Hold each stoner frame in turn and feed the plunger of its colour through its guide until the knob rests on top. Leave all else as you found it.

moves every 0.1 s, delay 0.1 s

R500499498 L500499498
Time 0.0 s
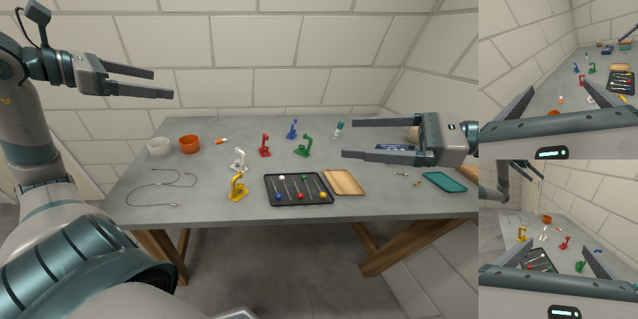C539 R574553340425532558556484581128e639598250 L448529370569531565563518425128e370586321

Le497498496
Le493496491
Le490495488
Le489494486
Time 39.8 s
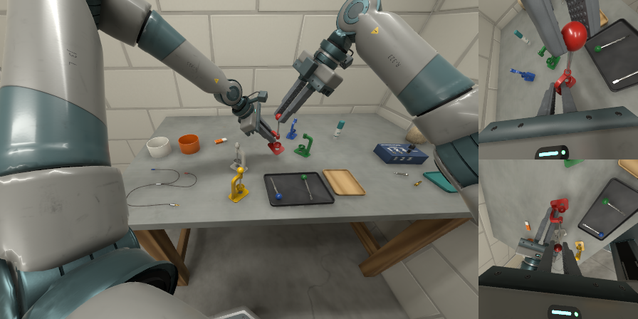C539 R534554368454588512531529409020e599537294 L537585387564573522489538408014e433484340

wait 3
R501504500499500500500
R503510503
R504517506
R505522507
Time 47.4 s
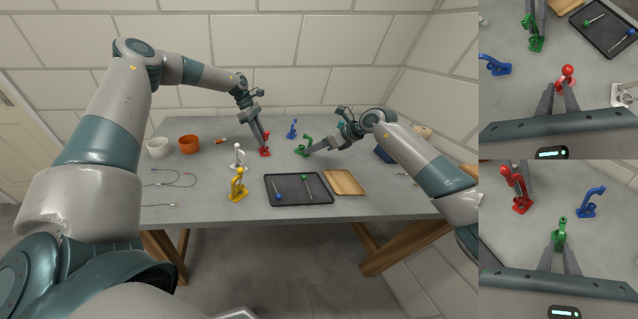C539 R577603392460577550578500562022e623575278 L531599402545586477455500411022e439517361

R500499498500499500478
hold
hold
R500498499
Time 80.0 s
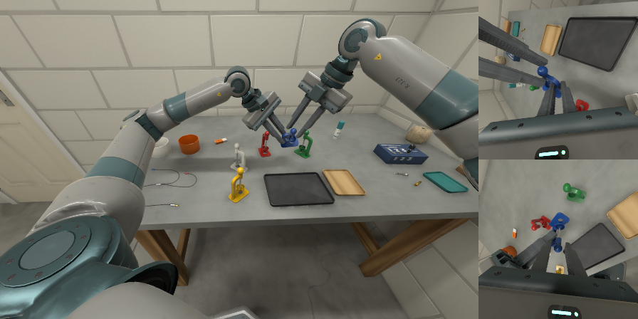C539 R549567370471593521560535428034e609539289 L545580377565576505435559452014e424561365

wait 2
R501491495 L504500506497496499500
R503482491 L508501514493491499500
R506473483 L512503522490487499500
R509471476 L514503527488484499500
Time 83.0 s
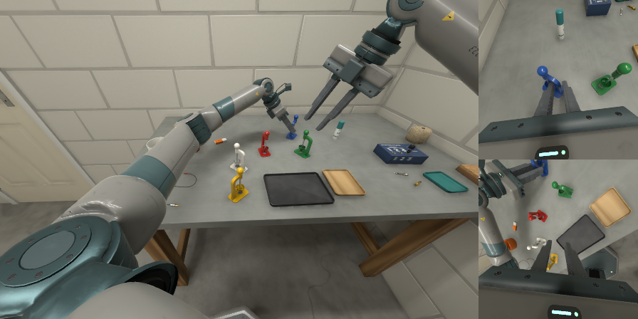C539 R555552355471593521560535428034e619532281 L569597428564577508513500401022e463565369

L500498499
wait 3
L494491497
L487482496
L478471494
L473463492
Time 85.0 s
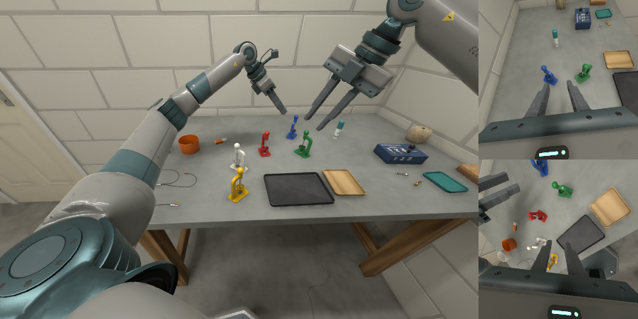C539 R556552355471593521560535428034e619532281 L550568419564577509513500401045e444553369

hold
hold
hold
hold
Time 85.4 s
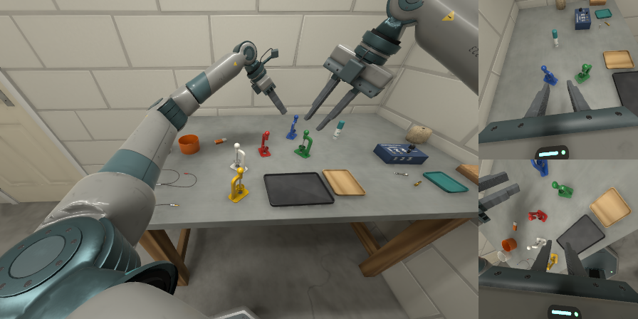C539 R556552355471593521560535428034e619532281 L550568419564577509513500401045e444553369

hold
hold
hold
hold
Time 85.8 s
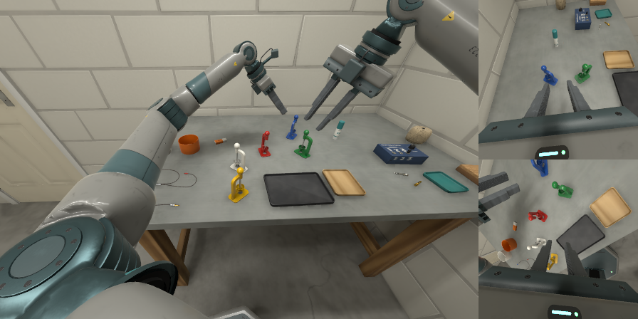C539 R556552355471593521560535428034e619532281 L550568419564577509513500401045e444553369

done
